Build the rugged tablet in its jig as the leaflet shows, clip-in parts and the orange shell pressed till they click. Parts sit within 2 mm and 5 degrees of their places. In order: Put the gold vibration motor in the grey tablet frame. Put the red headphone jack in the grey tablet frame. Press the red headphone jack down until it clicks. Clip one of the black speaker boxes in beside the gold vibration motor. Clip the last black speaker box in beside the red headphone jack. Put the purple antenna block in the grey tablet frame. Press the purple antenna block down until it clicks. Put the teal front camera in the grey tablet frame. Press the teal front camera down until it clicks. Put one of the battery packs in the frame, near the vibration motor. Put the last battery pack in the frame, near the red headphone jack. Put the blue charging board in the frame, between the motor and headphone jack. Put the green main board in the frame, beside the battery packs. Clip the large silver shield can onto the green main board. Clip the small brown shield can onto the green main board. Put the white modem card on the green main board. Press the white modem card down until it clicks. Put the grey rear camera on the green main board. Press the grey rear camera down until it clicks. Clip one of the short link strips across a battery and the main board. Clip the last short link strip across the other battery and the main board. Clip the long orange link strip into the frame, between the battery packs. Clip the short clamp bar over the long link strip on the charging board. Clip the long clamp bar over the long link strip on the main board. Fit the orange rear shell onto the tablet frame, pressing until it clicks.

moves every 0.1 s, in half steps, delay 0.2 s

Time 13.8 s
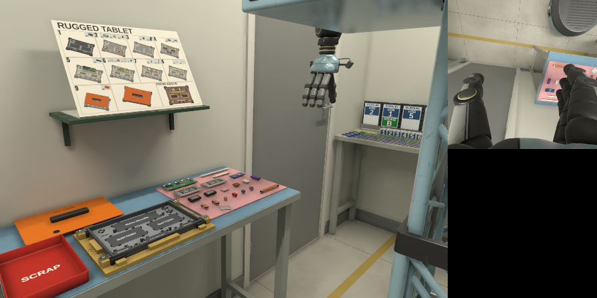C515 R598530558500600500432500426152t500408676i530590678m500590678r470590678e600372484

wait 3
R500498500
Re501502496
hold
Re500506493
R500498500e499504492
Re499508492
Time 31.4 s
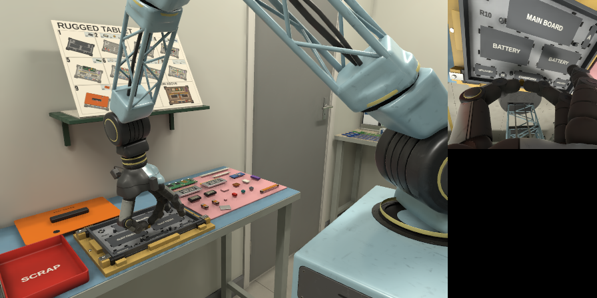C515 R445602429510599510564486575004t500484658i530596676m500512660r470596676e493450364

R484518481503514500500
R493510493
hold
hold
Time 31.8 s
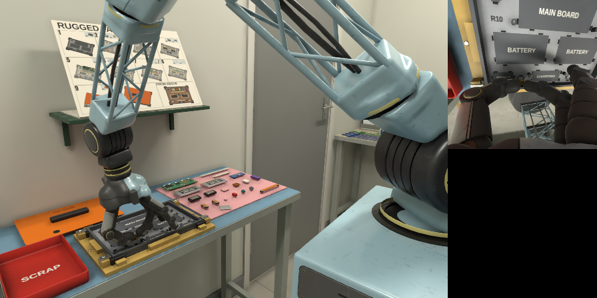C515 R441605424512599511573484566004t500484658i530596676m500512660r470596676e490454358

hold
hold
Ri500506497r500506497
hold
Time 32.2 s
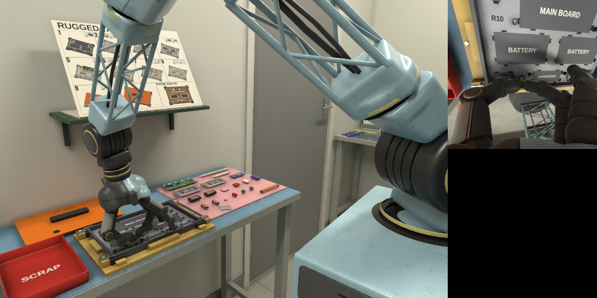C515 R441605424512599511573484567004t500484658i530596676m500512660r470596676e489454358

hold
Ri500506497r500506497
Ri500506497r500506497
Ri500506497r500506497
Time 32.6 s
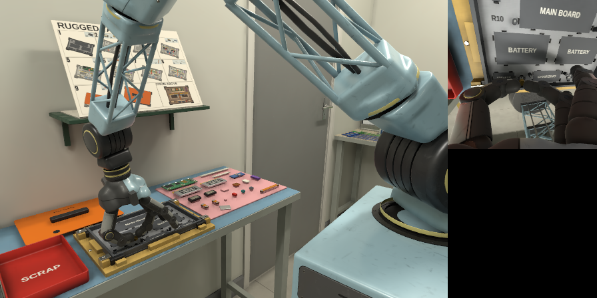C515 R441605424512599511573484567004t500484658i530601673m500512660r470601673e489454358

Ri500505497r500505497
Ri500505497r500505497
hold
hold
R503504500499500502500
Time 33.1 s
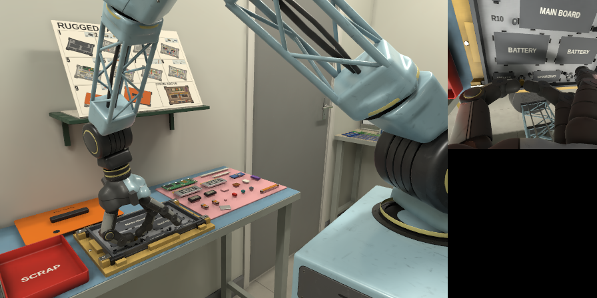C515 R441605424512599511573484567004t500484658i530611668m500512660r470611668e489454358

R507510500
R507514500
R504514501
R501512498
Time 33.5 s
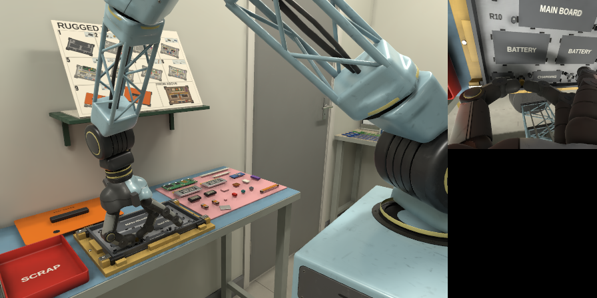C515 R442606424511599510573485567004t500484658i530611668m500512660r470611668e489454359

R500510500
R500506500
hold
hold
